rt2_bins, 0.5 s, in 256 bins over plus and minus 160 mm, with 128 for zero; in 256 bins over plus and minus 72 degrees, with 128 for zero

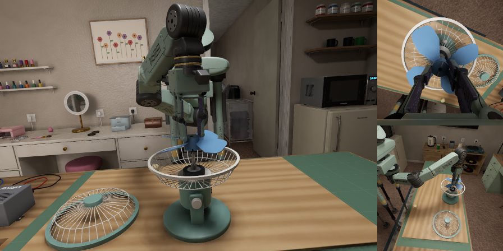R 795 16 250, 0 -1 -100, 45 -89 1, 38. Base. Camera 1278 48 366, -98 -8 -21, -7 100 -6

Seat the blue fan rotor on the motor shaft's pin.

0 128 128 119 128 128 128 206 128 128 128
